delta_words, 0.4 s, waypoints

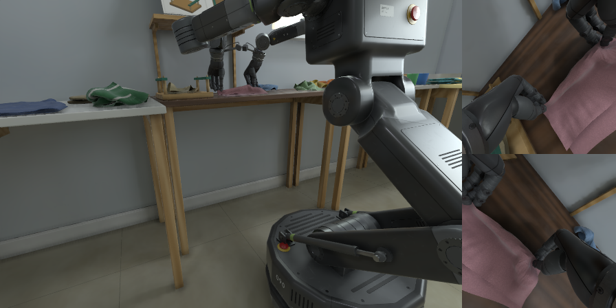R 112 37 1221, 13 98 -17, -58 22 79, 0, tips 13 37 125, 18 51 126, 4 51 126, -13 49 122, -28 50 110. L -53 38 1137, 5 98 -21, 21 -22 -95, 0, tips 16 -38 125, 22 -52 126, 5 -50 126, -12 -49 122, -28 -51 110. Base. Camera 848, -1 32 95, 100 3 0

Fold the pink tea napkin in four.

R down 4 away 2 tipaway 8 tipleft 6 open 48t502478499i503527500m499528499r500526500l500529500 L down 5 tipaway 10 tipleft 2 open 48t499523499i499474499m499473499r500472500l500474500 B500501500
